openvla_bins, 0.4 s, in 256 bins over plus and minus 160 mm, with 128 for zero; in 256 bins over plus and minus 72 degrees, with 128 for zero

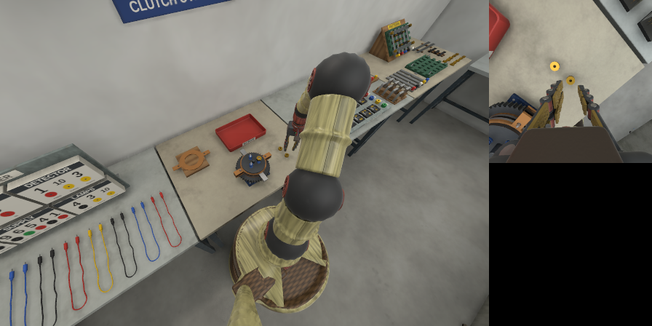R 264 -93 980, 0 53 85, 98 16 -10, 33. Camera 880, 0 -53 -85

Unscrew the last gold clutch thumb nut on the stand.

112 110 82 128 166 187 64
